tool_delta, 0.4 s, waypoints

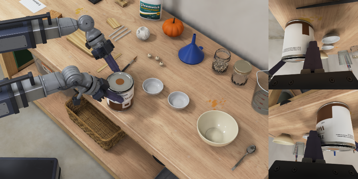R -35 1193 966, 66 73 19, -30 2 95, 0. L -41 1195 1095, 54 73 -42, 62 0 78, 0. Camera 1283, 1 76 65, 100 -2 0

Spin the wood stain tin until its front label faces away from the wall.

R515517486520501524500 L484508512501499499501
